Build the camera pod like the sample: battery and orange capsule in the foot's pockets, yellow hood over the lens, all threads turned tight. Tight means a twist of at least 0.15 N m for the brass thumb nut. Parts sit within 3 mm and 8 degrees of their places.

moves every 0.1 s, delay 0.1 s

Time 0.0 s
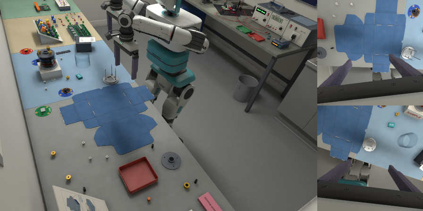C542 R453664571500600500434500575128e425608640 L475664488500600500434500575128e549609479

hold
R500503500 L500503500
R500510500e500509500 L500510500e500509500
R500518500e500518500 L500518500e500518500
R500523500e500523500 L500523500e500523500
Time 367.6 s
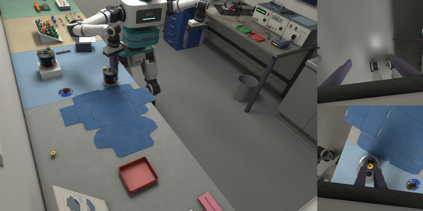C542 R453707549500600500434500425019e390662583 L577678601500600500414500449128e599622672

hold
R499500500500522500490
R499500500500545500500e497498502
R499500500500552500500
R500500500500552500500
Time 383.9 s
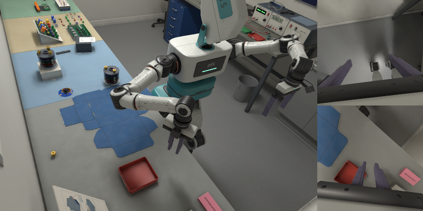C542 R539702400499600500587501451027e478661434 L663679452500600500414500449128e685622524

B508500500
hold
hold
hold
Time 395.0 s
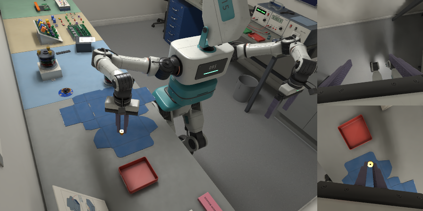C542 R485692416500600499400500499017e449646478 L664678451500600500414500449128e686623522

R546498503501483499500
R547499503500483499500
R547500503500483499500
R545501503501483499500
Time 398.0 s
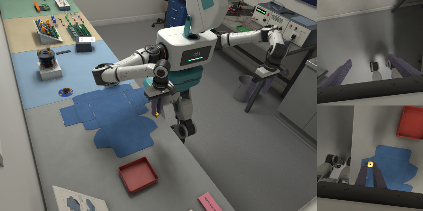C542 R514697457501600500414501450017e446660479 L644679487500600500414500449128e663623561

B433500500
B431500500
B430500501
B429500501
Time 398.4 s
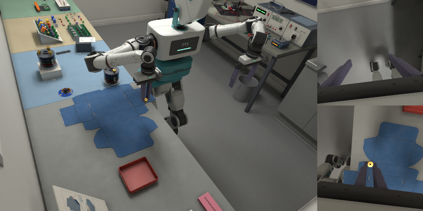C542 R499697483501600500414501449017e431660505 L628678513500600500414500449128e648623587

B429500501
B429500501
B430500501
B432500500
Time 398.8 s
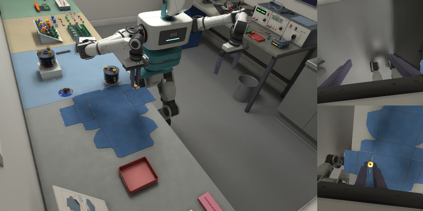C542 R483697510501600500414501449017e415660532 L613678541500600500414500449128e632623615

B435500500
B438500501
B442500501
B446500500
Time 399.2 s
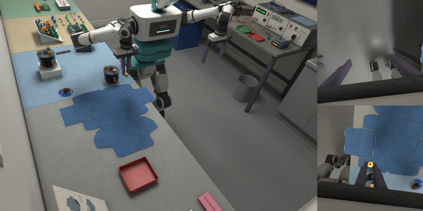C542 R469697534501600500414501449017e401660556 L598678565500600500414500449128e618623639

B450500500
B455500501
B461500501
B467500500
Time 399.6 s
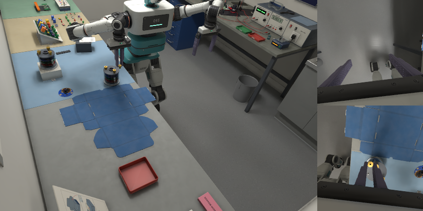C542 R458697553501600500414501449017e391660573 L587678584500600500414500449128e607623657

B474500500
B480500500
B487500500
B493500500
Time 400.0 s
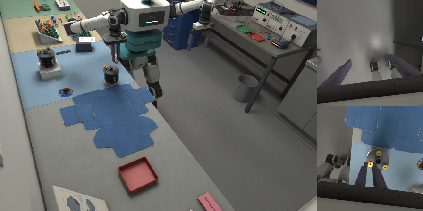C542 R453697562501600500414501449017e386660582 L582678593500600500414500449128e603623665

hold
hold
hold
hold
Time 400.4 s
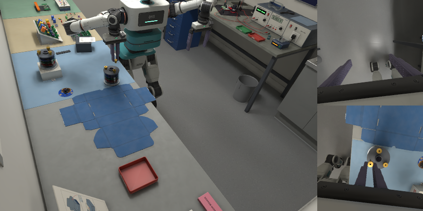C542 R452697563501600500414501449017e386660582 L581678594500600500414500449128e602623665

hold
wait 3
R499506501
R499512502
R499513501
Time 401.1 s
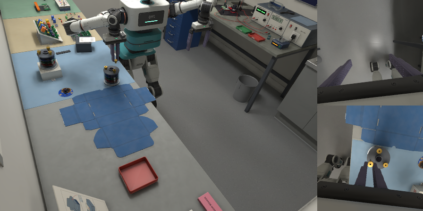C542 R452699563500600500414501449017e385660583 L581678594500600500414500449128e602623665

R499512501
R500509501
R500505500
R500503499
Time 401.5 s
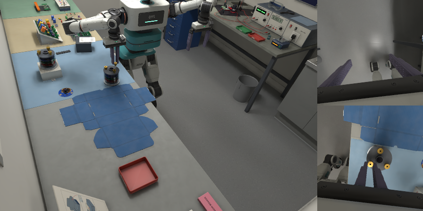C542 R452703564501600500414501449017e383661584 L581678594500600500414500449128e602623665

R500503500
R500504500
R500503500
R500502500
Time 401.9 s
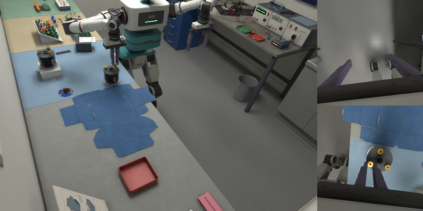C542 R452705563501600500414501449017e383661585 L581678594500600500414500449128e602623665

hold
hold
hold
R500502500
R500505500500500500511
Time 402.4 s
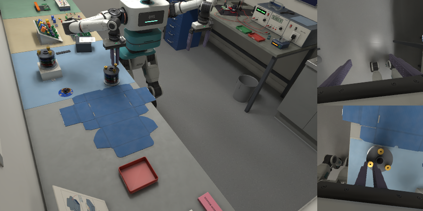C542 R452706563501600500414501449017e383661585 L581678594500600500414500449128e602623665

R500504500
hold
hold
hold
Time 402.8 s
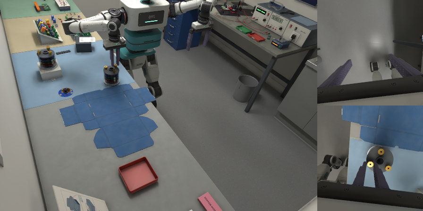C542 R452707563501600500414501449028e383661585 L581678594500600500414500449128e602623665

hold
R501500498
R503500496500500500471
R502500497
hold
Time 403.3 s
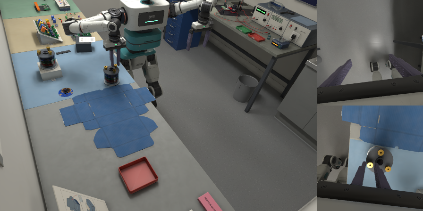C542 R453707562501600500414501449028e384661584 L581678594500600500414500449128e602623665

hold
hold
hold
hold
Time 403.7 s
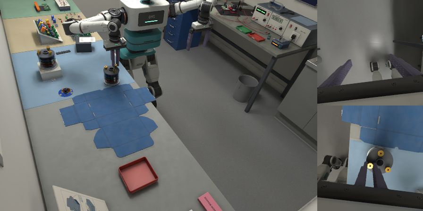C542 R452707562501600500414501449017e384661584 L581678594500600500414500449128e602623665

hold
R500500499
R500500499500504500500
R500501499500522500500
R500501500500542500500
R500501500500550500500
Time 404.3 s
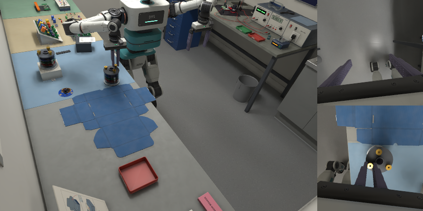C542 R453707562501600500402501480017e384661584 L581678594500600500414500449128e602623665

R500501500500552500500
R499501500500552500500
R499501500500552500500
R499501500500553500500
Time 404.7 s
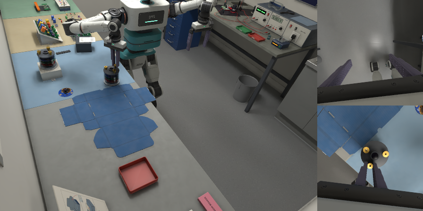C542 R453707562500600500417501555017e384662584 L581678594500600500414500449128e602623665

R499501499500553500500
R499501500500552500500
R499501500500552500500
R499501500500552500500e499497500
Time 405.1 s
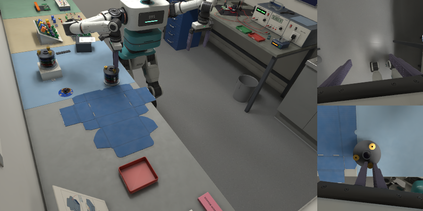C542 R453707562500600499481501598017e384662584 L581678594500600500414500449128e602623665

R499501500500552500500
R499501500500553500500
R499501500500553500500
R499501500500552500500
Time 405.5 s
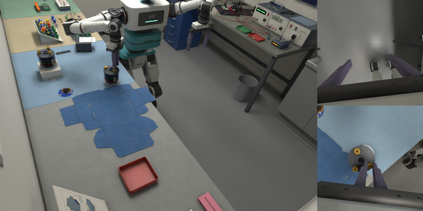C542 R453707562500600499557501582017e384661584 L581678594500600500414500449128e602623665

R499501501500552500500
R499501501500552500500
R499501501500552500500
R499501500500552500500
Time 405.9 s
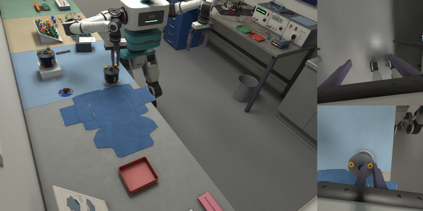C542 R453707562500600500599500517017e384661584 L581678594500600500414500449128e602623665

R500501500500552500500
R500501500500552500500e499497501 Le500501500
R500501500500552500500
R500501500500553500500
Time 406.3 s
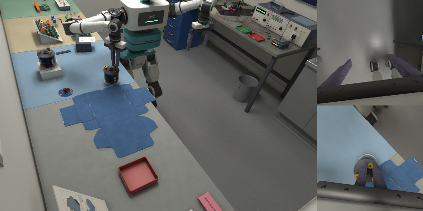C542 R452707562500600500581500441017e384661584 L581678594500600500414500449128e602623665

R500501500500553500500
R500501500500552500500
R501501500500549500510
R501501500500532500500
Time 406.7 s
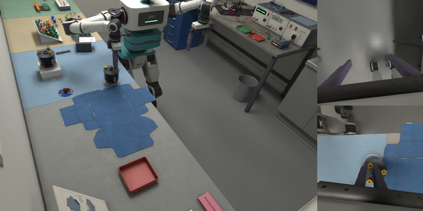C542 R452707562500600500516501401017e384661584 L581678594500600500414500449128e602623665

R501501500500513500500
hold
hold
R500500500
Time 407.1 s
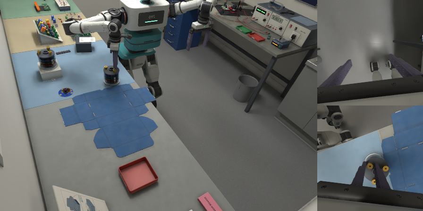C542 R453707562500600501505501400027e384661584 L581678594500600500414500449128e602623665

hold
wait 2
R500500500500478500500
R500500500500455500500
R500500500500447500500
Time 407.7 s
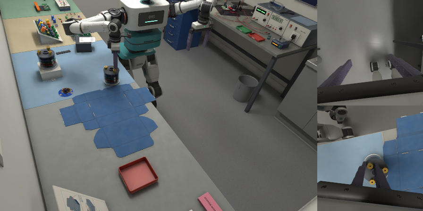C542 R452707562500600500537501407027e384661584 L581678594500600500414500449128e602623665

R500500500500447500500
R500500500500447499500
R500500500500447499500e498497501
R500500500500447500500
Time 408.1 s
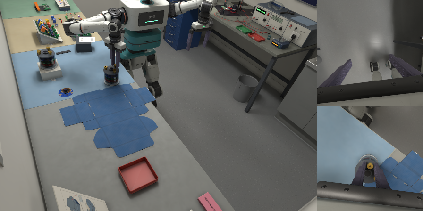C542 R452707562500600501593500463027e384661584 L581678594500600500414500449128e602623665

R500500500500446500500
R500501500500446500500
R500500499500447500500
R500499500500447500500
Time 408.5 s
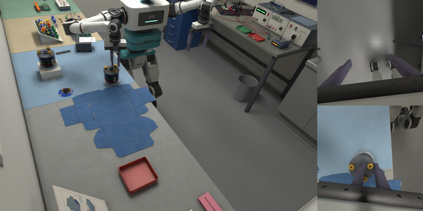C542 R452707562499600500591500542027e384661584 L581678594500600500414500449128e602623665

R500500500500447500500
R500501500500447500500
R500500500500447499500
R500500500500447499500
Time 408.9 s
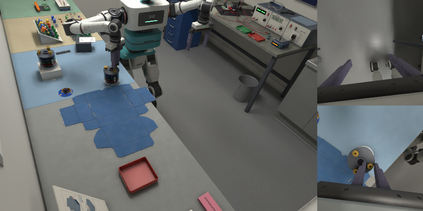C542 R452707562500600500532500595027e384662584 L581678594500600500414500449128e602623665

R500500500500447500500
R500500499500446500500e499498500
R500500499500446500500
R500500500500447500500
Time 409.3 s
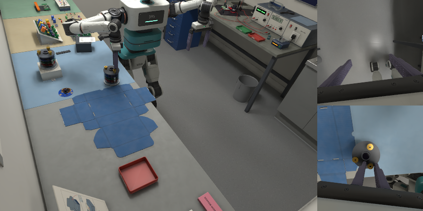C542 R452707562500600500453500588027e384661584 L581678594500600500414500449128e602622665

R500500501500447500500
R500500500500447500500
R500500500500447500500
R500500500500447500500
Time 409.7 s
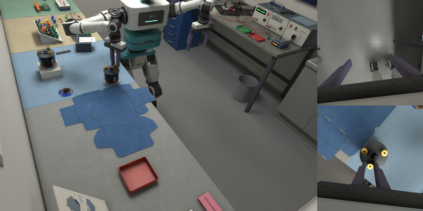C542 R453707562500600500404500527027e384662584 L581678594500600500414500449128e603623665

R500500500500447500500
R500500500500446500500
R500500500500446500500e499498500
R500500500500447500500
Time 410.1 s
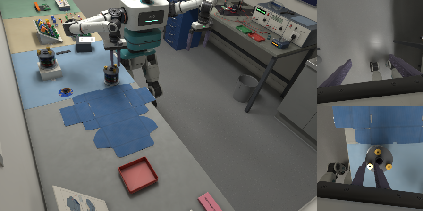C542 R453707562500600501414501448027e384662584 L581678594500600500414500449128e603622665

R500500500499451500486
R500500500500468500500
R500500500500486500500
R500500500
